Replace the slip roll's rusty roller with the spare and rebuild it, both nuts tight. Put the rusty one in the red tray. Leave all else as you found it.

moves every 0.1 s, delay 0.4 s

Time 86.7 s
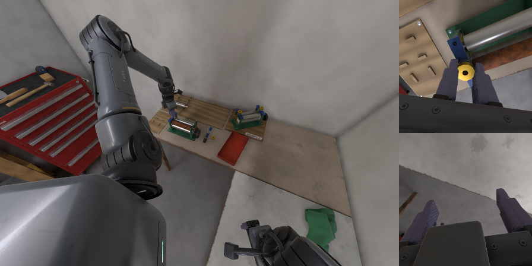C552 R541630241500600499514499401094e542513181 L457659410500600500562500421025e435536358 E582552

L500499498499447500500
L500499498499447500500
L500499498499447500500
L500499498499448500500
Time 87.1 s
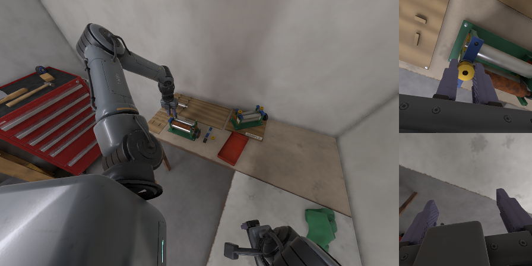C552 R541630241500600499514499401094e542513181 L457659410500600500599500490025e429540358 E582552

L501499498499447500500
L501499498499447500500e490514499
L501499499499447500500
L501499499499447499500
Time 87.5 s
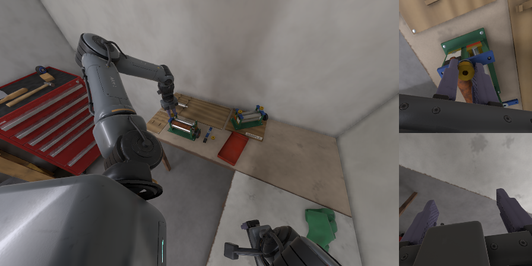C552 R541630241500600499514499401094e542513181 L457659410500600501576500565025e424545357 E582552

L501499499500448499500
L501499499500447500500
L501499499499447500500e494514499
L501499500500447499500
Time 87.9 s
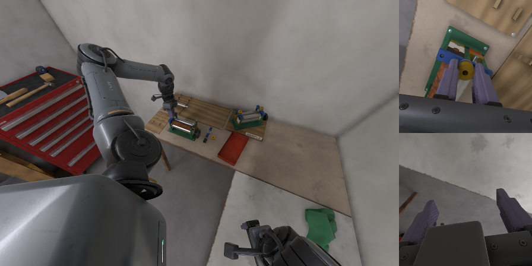C552 R541630241500600499514499401094e543513181 L457659410500600500506500600025e420551357 E582552

L501499500500447499500
L501499500500447500500
L500499500500448500500
L500500500500451499510e495513498
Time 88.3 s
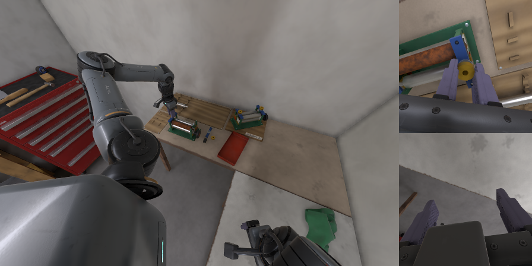C552 R541630241500600499514499401094e542514181 L457659409500600500432500574025e418556356 E582552

L500500500500469500500
L500500500500489500500
hold
hold
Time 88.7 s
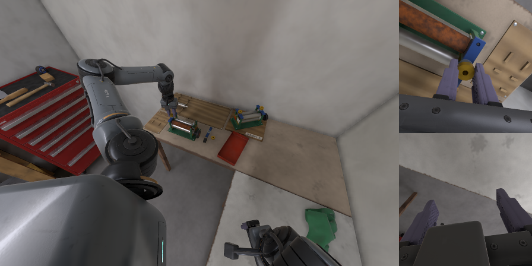C552 R541630241500600499514499401094e542513181 L457659409500600500400500503025e416560356 E582552

hold
hold
hold
L500499500500523500500
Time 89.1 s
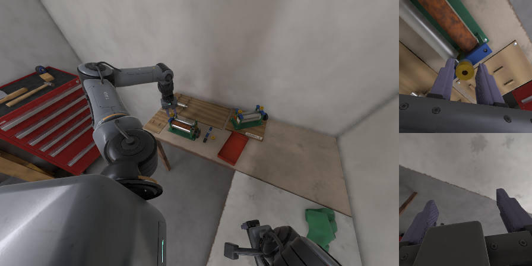C552 R541630241500600499514499401094e542513181 L457659409500600500403500475035e415563356 E582552

L500499500500545500500
L500500500500552500500e503491501
L500501500500553500500
L500500500500553500500
L500500500500553500500
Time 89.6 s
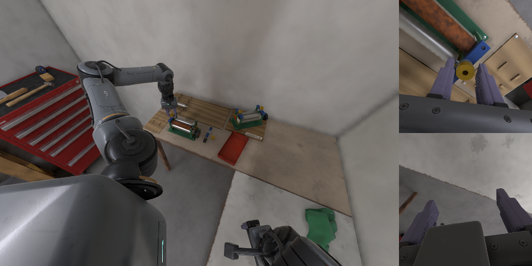C552 R541630241500600499514499401094e542513181 L457658409500600500400500499035e415561356 E582552

L500500500500553500500
L500500500500553500500
L500499500500552500500e506489501
L500499500500553500500
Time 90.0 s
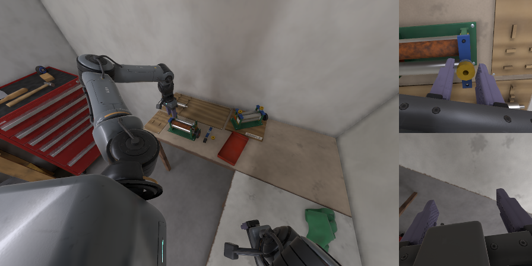C552 R541630241500600499514499401094e542513181 L457659409500600500429500571035e417557356 E582552

L500500500500553500500
L500500500500553500500
L500500500500553499500e507490501
L500500500500553499500
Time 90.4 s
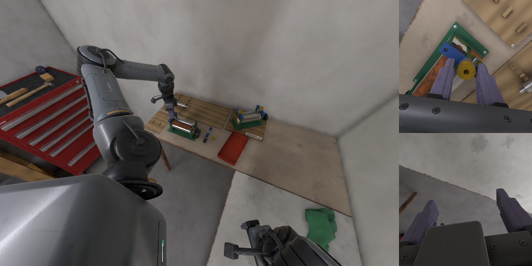C552 R541630241500600499514499401094e542513181 L457659409500600500502500600035e420551357 E582552

L499500500500552500500
L500500501500553500500
L500500501500553500500
L500500500501553500500e508491500
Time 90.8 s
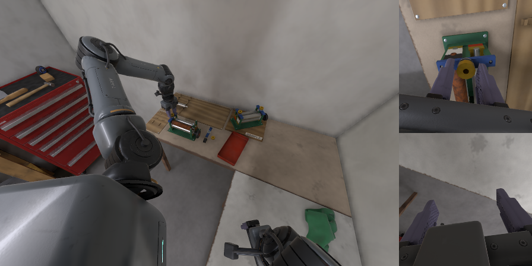C552 R541630241500600499514499401094e542513181 L457659409500600500574500568035e424546357 E582552

L500500499500553499500
L500500500500553499500
L500499501500552500500
L500500500500552500500
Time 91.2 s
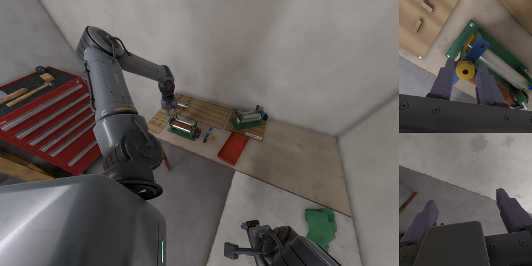C552 R541630241500600499514499401094e542514181 L457659410500600500600500494035e429541358 E582552

L500500500500553500500
L500500500500553500500
L500500500500553500500e512493501
L500500500500553499500
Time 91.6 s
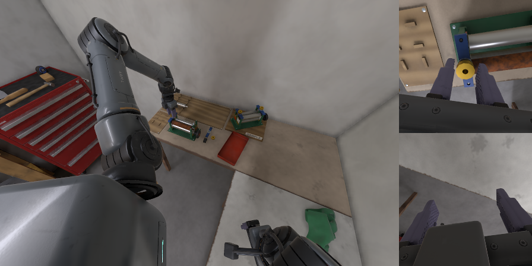C552 R541630241500600499514499401094e542513181 L457659410500600500565500424035e434536358 E582552

L500500500500553499500
L500500500500553500500
L500499500500552500500
L500500500500549500500
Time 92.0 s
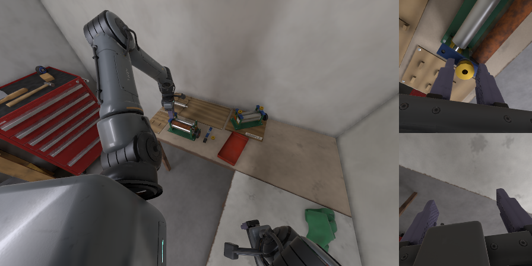C552 R541630241500600499514499401094e542513181 L457659409500600500490500401035e440532359 E582552

L500500500500531500500
hold
hold
L500500500500500500465
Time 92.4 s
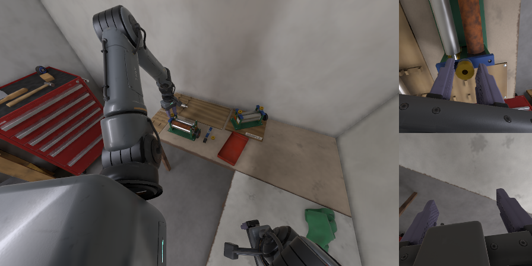C552 R541630241500600499514499401094e542514181 L457659410500600500422500438035e448529359 E582552

hold
hold
hold
hold
hold
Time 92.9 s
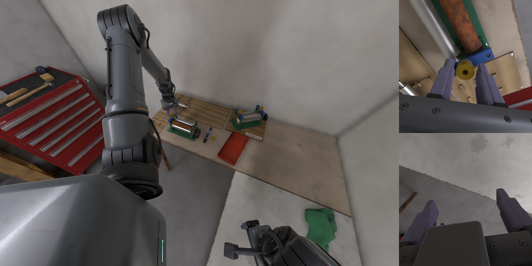C552 R541630241500600499514499401094e542514181 L457659409500600500412500453035e451529359 E582552

hold
hold
L500500500500477500500e488503499
L500500500500453500500
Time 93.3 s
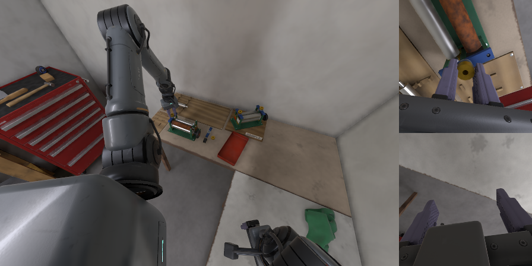C552 R541630241500600499514499401094e542514181 L457659409500600500412500453026e451529359 E582552

L499500500500446500500
L499500500500446500500
L499500500500445500500
L499500500500445500500
L499500499500445500500
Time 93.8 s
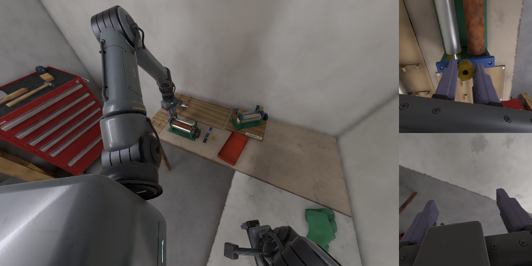C552 R541630241500600499514499401094e542513181 L457659410500600500441500419026e447530359 E582552

L499500499500446500500e482510498
L499500499500446500500
L499500499500445500500
L499500499499445500500
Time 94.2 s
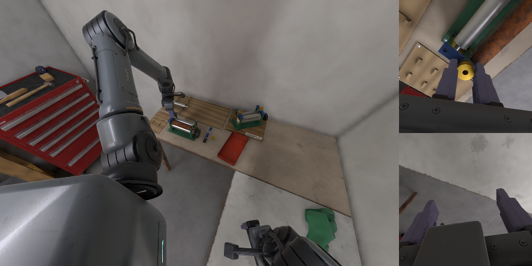C552 R541630241500600499514499401094e542513181 L457659410500600500520500402026e440533359 E582552

L499500498499446500500
L500500498499446500500e486512499
L500500499499445501500
L500500498499445501500
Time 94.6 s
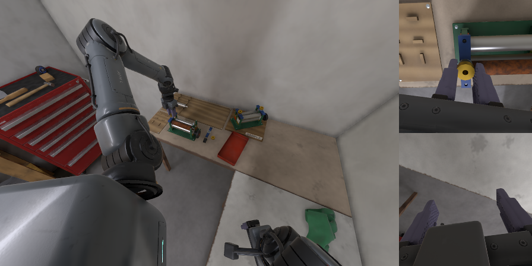C552 R541630241500600499514499401094e542513180 L457658410501600500586500448026e433537358 E582552

L500500498500448500500
L500499499500461500500
L500498499499476500500
L501498499499489500500
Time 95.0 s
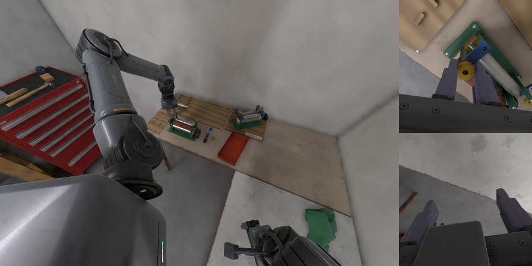C552 R541630241500600499514499401094e542514181 L457658410500600500596500529026e427542358 E582552

L501499499500497500500
hold
hold
L501499499499501499510
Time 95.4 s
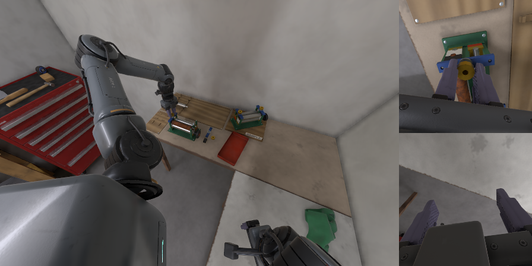C552 R541630241500600499514499401094e542514181 L457658410500600500569500572026e424545357 E582552

L501499499499501499509
hold
hold
hold
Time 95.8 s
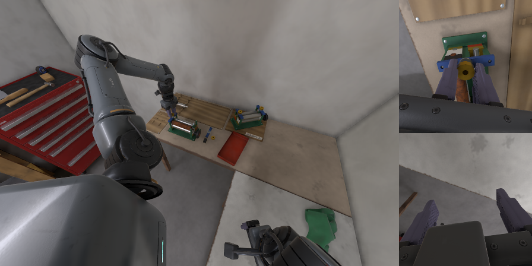C552 R541630241500600499514499401094e542514181 L457658410500600500568500573026e424545357 E582552

hold
hold
hold
L500501500500521500500e502498500
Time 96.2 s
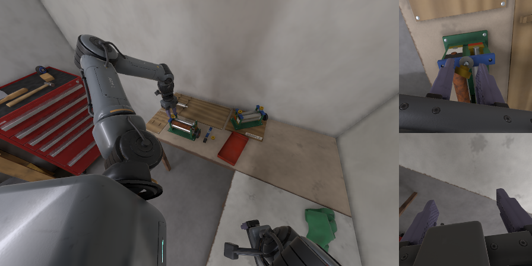C552 R541630241500600499514499401094e542514181 L457658409500600500569500572035e424545357 E582552

L500501500500542500500
L500500500500550500500
L500500500501551500500
L499500500501551500500
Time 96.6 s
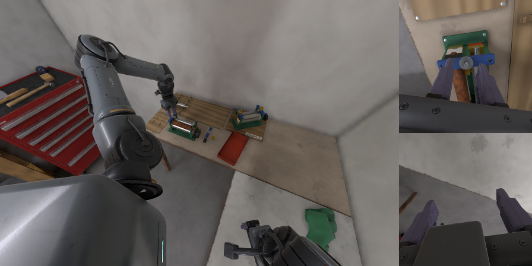C552 R541630241500600499514499401094e542514181 L457658409501600500572500569035e424545357 E582552

L500500500500550500500e509491501
L501500500500550500500
L500501500500550500500
L499501500500551500500
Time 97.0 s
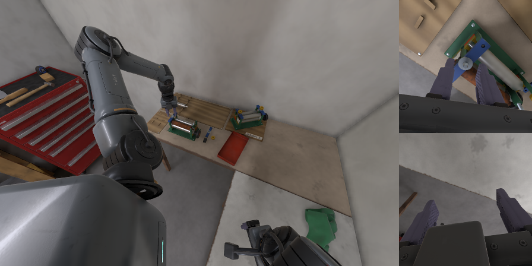C552 R541630241500600499514499401094e542513181 L457658409500600500600500501035e428540357 E582552

L500500500500551499500
L500500500500550499500
L500500500500550500500e512494501
L500500500500550500500
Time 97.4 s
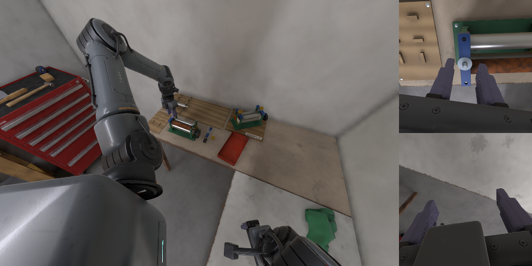C552 R541630241500600499514499401094e542514181 L457658409500600500573500432035e433537358 E582552

L500500500500550500500
L500500500500551500500
L500501500500551500500
L500501500500550500500
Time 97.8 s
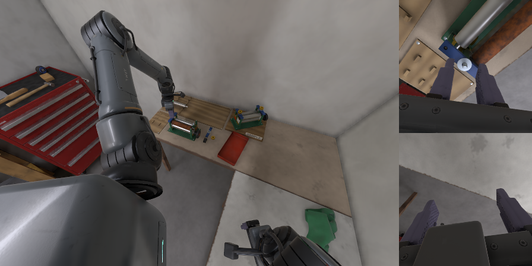C552 R541630241500600499514499401094e542513181 L457658409500600500505500400035e439533358 E582552

L500501500500547500500e513497501
L500500500500529500500
hold
L500500501500501500500
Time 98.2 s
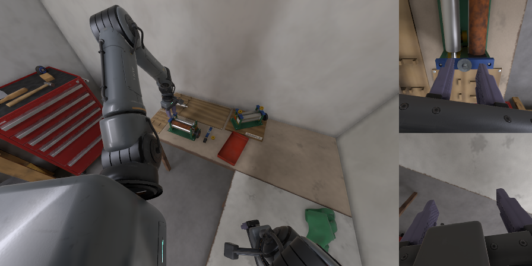C552 R541630241500600499514499401094e542513181 L457658409500600500434500425035e446530359 E582552

L500500500500500500465
L500500500
hold
hold
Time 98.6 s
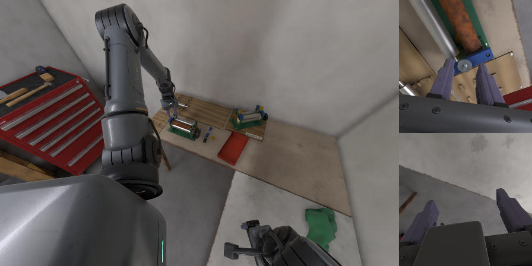C552 R541630241500600499514499401094e542513181 L457658409500600500412500453035e450528359 E582552

hold
hold
hold
hold
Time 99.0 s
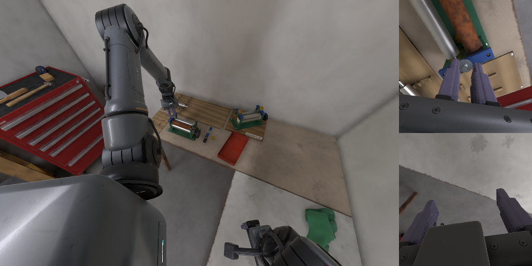C552 R541630241500600499514499401094e542513181 L457658409500600500412500453014e450529359 E582552

L500500500500500500531
hold
hold
hold
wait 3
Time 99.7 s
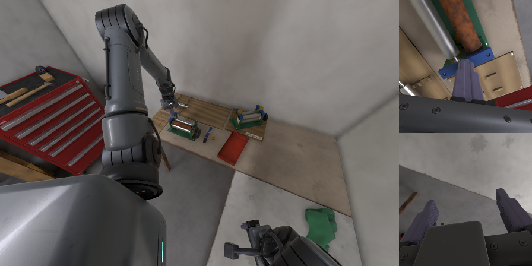C552 R541630241500600499514499401094e542513181 L457658409500600500412500453000e450529359 E582552

hold
L500496500500498500500
L500490499500495500500
L499487499500490500500
L499490499500485500500
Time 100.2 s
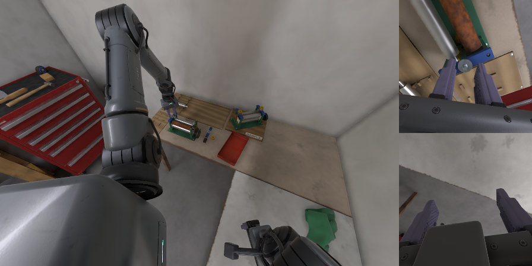C552 R541630241500600499514499401094e542513181 L457658409500600500412500453031e450529359 E582552

L500494498500482500500
L499496497500481500500
L499497498500480500500
L499498498500480500500
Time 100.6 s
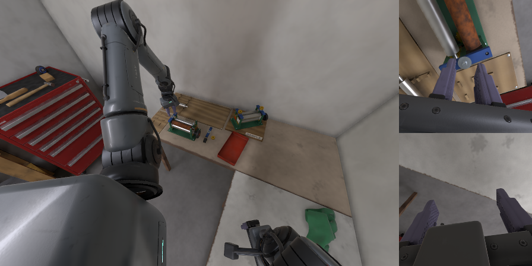C552 R541630241500600499514499401094e542513181 L457655409500600500416500446031e449526358 E582552

L500498498500481499500
L499499498500481500500
L499499498500481500500
L499499498500481500500
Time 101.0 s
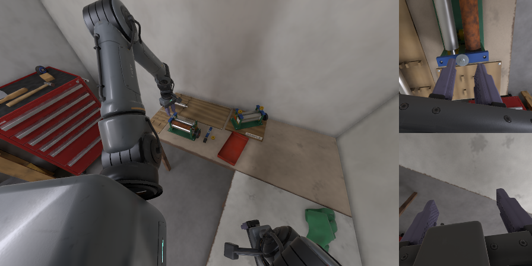C552 R541630241500600499514499401094e542513181 L456653408500600500435500424031e446525356 E582552

L499499498500481500500
L499500498500481500500
L499500499500481500500
L499500498500481500500e490504499
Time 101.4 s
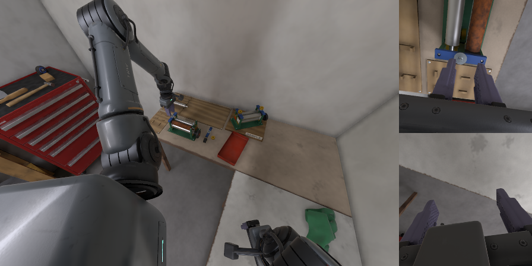C552 R541630241500600499514499401094e542513181 L456652407500600500460500408031e443525355 E582552

L499500498500481500500
L499500498500481500500
L499500499500480500500
L499500498500480500500
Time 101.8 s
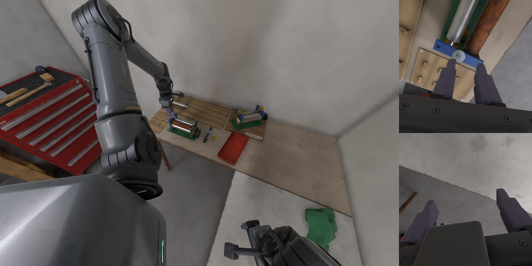C552 R541630241500600499514499401094e542513181 L455652407500600500489500401031e440526355 E582552

L499500498500481500500
L499500498500481500500
L499501498500481500500
L499501498500481500500
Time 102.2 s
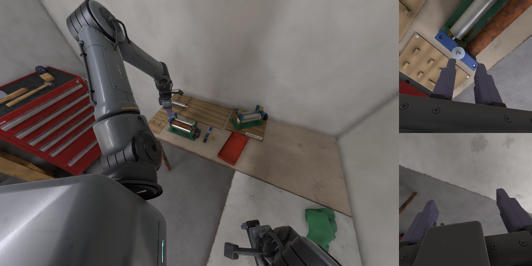C552 R541630241500600499514499401094e542513181 L455652406500600500519500402031e436527354 E582552

L500501498500481500500
L499501498500481500500
L499502498500481500500
L499502498500481500500
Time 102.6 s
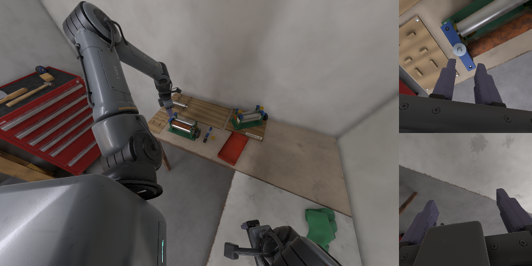C552 R541630241500600499514499401094e542513181 L455652405500600500547500412031e433528354 E582552

L499503498500481500500
L499504498500481500500
L499509498500483500500e494511503
L499517499500487500500
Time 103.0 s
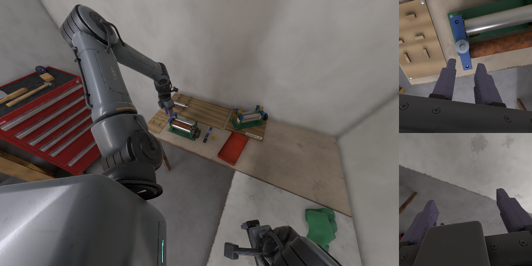C552 R541630241500600499514499401094e542513181 L454653404500600500570500429031e431530353 E582552

L500521499500492500500
L500519500500496500500
L500513500
hold
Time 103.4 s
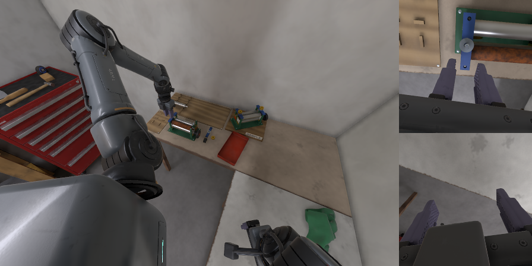C552 R541630241500600499514499401094e542513181 L454655403500600500588500452031e428532354 E582552

L500501500
L500500500500500500469
hold
hold
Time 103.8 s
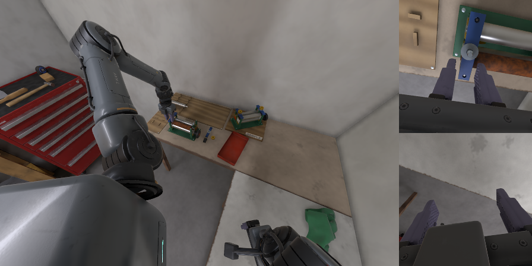C552 R541630241500600499514499401094e542513181 L454663403500600500591500459031e428538357 E582552

hold
hold
hold
hold
hold
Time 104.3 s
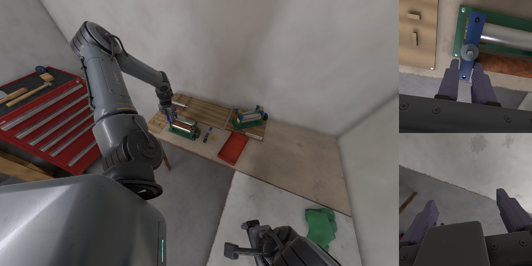C552 R541630241500600499514499401094e542513181 L454663403500600500591500459018e429538357 E582552

L500493500
L500485500
L499480502
L497480504
L488483512
L478488523
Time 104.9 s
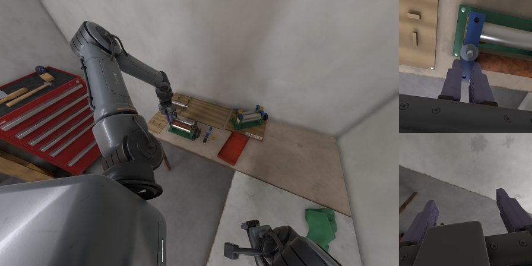C552 R541630241500600499514499401094e542513181 L454662403500600500591500459017e428537356 E582552

L469496531
L466504535
L467517533
L473530527
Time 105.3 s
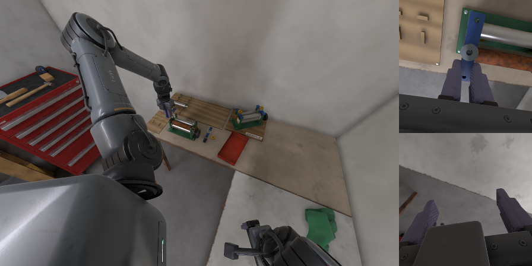C552 R541630241500600499514499401094e542513181 L451654405500600500591500459017e428533354 E582552

L483542517
L491549509
L497548503
L500542501
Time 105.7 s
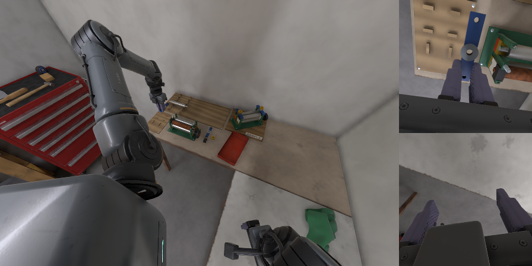C552 R541630241500600499514499401094e542513181 L437656420500600499591499459017e430539358 E582552

L501530500
L501519500
L500508500
hold
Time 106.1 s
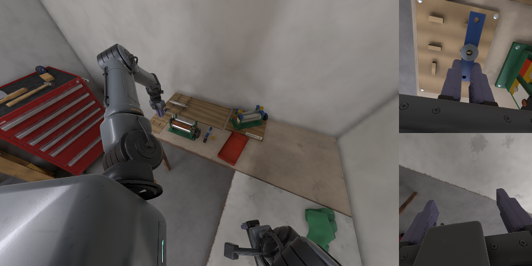C552 R541630241500600499514499401094e542513181 L432676425500600499591500459017e435555365 E582552

L500500500
hold
L500500500500501500514
hold
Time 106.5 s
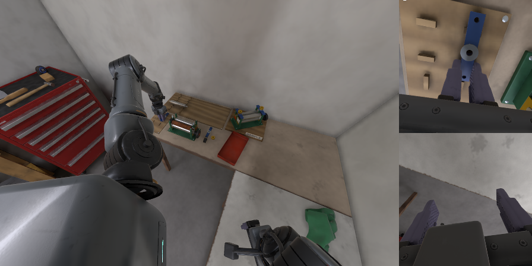C552 R541630241500600499514499401094e542513181 L432685425500600500591500459017e437561367 E582552

hold
hold
L500499500
L500492500
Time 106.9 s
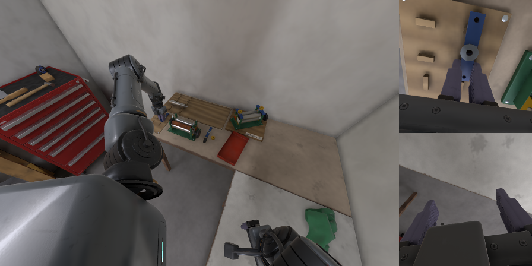C552 R541630241500600499514499401094e542513181 L432685425500600500591500458017e437561367 E582552

L500482500e492488496
L500469500e488478492
L501459500e488472490
L502454498
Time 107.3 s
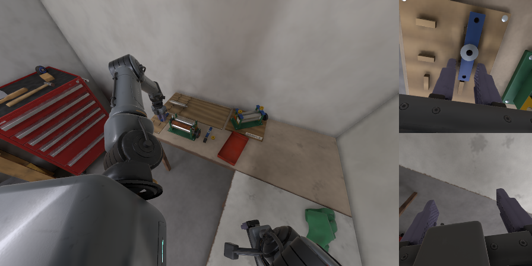C552 R541630241500600499514499401094e542513181 L432685425500600500591500458031e437561367 E582552

L506453495
L515458487
L524467479
L531481472
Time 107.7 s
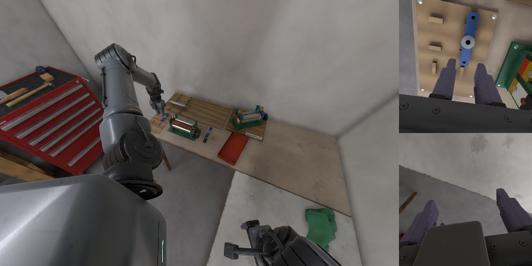C552 R541630241500600499514499401094e542513181 L433670425500600501591500458031e433552364 E582552

L534493468499499500497
L534503469
L529511474
L518521484e499511505
